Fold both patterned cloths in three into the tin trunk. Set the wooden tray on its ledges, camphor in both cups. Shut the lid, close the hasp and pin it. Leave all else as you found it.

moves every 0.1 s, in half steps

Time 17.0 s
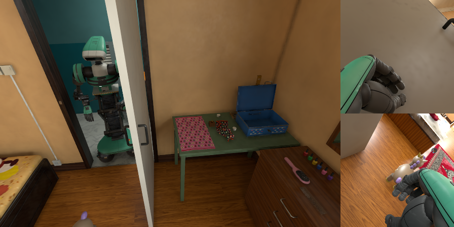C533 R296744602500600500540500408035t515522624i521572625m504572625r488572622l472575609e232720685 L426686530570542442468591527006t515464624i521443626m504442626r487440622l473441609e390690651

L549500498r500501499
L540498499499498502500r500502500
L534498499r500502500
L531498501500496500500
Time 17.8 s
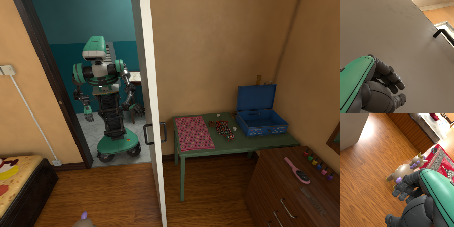C533 R296744602500600500540500408035t515522624i521572625m504572625r488572622l472575609e232720685 L438686530571542444467591526006t515464624i521443626m504442626r487442622l472440609e393686649

L500498500
hold
hold
L500500500
L504500501500498500500
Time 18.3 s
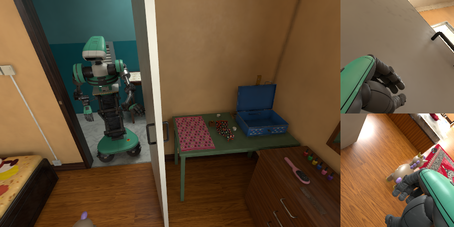C533 R296744602500600500540500408035t515522624i521572625m504572625r488572622l472575609e232720685 L438686530571542444467591526006t515464624i521443626m504442626r487442622l472440609e393686649

L508500500
L512498501
L512500501
L512500501500498500500
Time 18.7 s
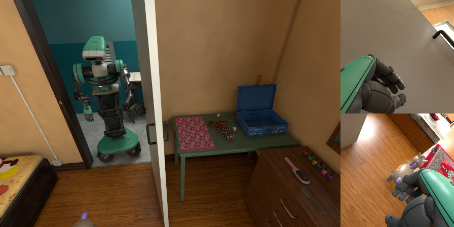C533 R296744602500600500540500408035t515522624i521572625m504572625r488572622l472575609e232720685 L440686530572542445467591526006t515464624i521443626m504442626r487442622l472440609e393685649

L512500501
L510500501
L512500501
L512498501
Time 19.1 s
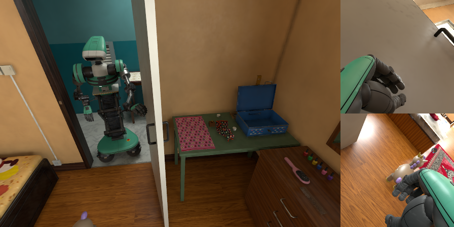C533 R296744602500600500540500408035t515522624i521572625m504572625r488572622l472575609e232720685 L442686530572542445466591526006t515464624i521443626m504442626r487442622l472440609e393684648

L512498501498498499500
L512500501
L510500501500498500500
L514500502l499500500
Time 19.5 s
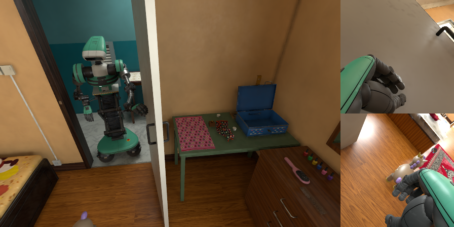C533 R296744602500600500540500408035t515522624i521572625m504572625r488572622l472575609e232720685 L444686530573542446467591525006t515464624i521443626m504442626r487442622l474440609e393683648

L516500501
L518502501
L518502501500498500500l497498501
L516502503
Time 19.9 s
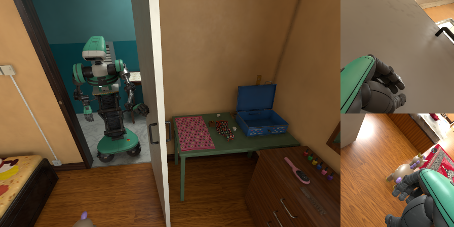C533 R296744602500600500540500408035t515522624i521572625m504572625r488572622l472575609e232720685 L447686530573542446466591525006t515464624i521443626m504442626r487442622l475442609e393682647

L516502503l496497501
L520502502
L502502501l494496501
Ll493494501
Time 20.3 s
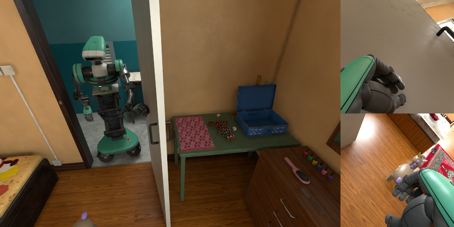C533 R295744602500600500540500408035t515522624i521572625m504572625r488572622l472575609e232720685 L447686531574541447467591524006t515464624i521443626m504442626r487443622l476442609e393682647

Ll493495501
Ll494496501
Ll493496501
hold
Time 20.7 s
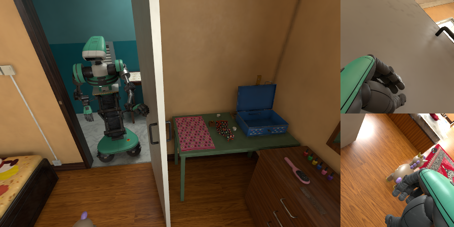C533 R296744602500600500540500408035t515522624i521572625m504572625r488572622l472575609e232720685 L446686530574542447467591525006t515464624i521443626m504442626r487442622l473440609e393682647

L504500501t500503500i500497500m500498500r500497500l493494501
L490500497t500508500i500491500m500492500r500491500l494489501
L473498492499500502500t500513500i500486500m500487500r500488500l496482500
L446500486501502502500t500511500m500489500r500490500l498485500
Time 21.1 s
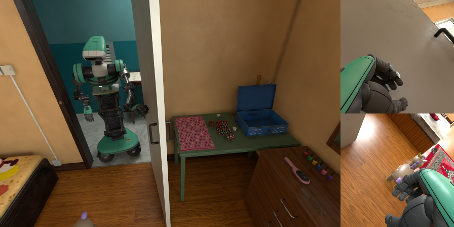C533 R296744602500600500540500408035t515522624i521572625m504572625r488572622l472575609e232720685 L443686529574542447466591524026t515474624i521432626m504432626r487432622l469425609e391682646

L427504487503504503500r500493500l501493499
L426516510508508507500r500497500l503501500
L439526536514512510500l503504500
L451536563519514512500
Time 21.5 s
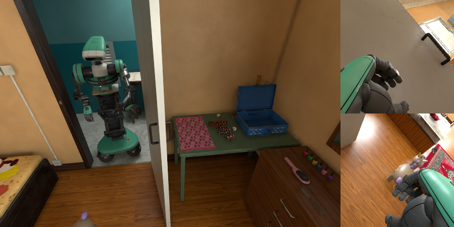C533 R296744602500600500540500408035t515522624i521572625m504572625r488572622l472575609e232720685 L428691533568550446463587533034t514478624i521429626m504428626r487428622l472425609e391690651

L452540578521516512500
L451544584523518513500e537560586
L449546583525518514500e535544581
L447546580525518514500e530534575
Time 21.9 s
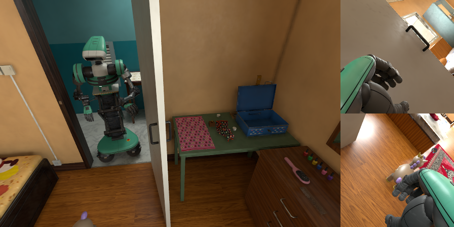C533 R296744602500600500540500408035t515522624i521572625m504572625r488572622l472575609e232720685 L417700550556565448461576552034t514478624i521428626m504428626r487428622l472426609e398703668

L449546581525518516500
L449546581527516516500
L449546581527516516500
L449546581525518516500e523510563
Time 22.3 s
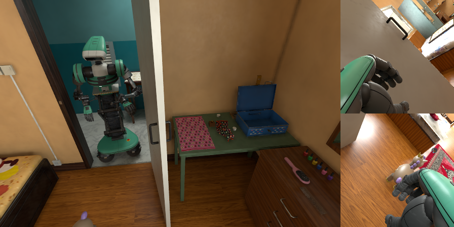C533 R296744602500600500540500408035t515522624i521572625m504572625r488572622l472575609e232720685 L406710567542578454461561569034t514478624i521428626m504428626r487428622l472426609e402709683

L449546581525518514500e526504562
L450546579527518514500e523500557
L450548579527518516500e519498556
L450548579527516516500e518496553
